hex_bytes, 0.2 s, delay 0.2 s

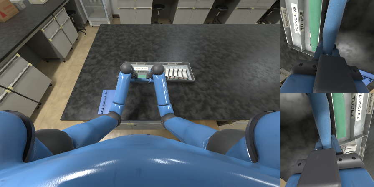R 81 626 487, -11 93 35, 3 -35 94, 29. L -52 625 491, 13 93 34, -3 35 -94, 28. Base. Head 0 60. Camera 1519, 0 87 50, 100 0 0

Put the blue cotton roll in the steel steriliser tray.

80791A86A7E48097DCC1B7D36F486B84C7F27EBC50800800800800800
